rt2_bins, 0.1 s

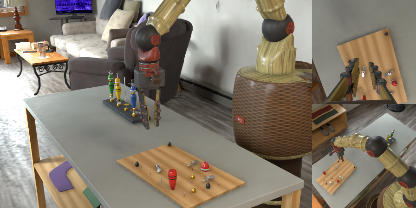R 678 167 153, -1 -1 -100, -100 7 1, 24. Base. Camera 1149 1339 628, -37 -88 -31, -92 39 -3

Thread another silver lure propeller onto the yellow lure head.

0 130 142 118 129 128 126 208 128 128 128
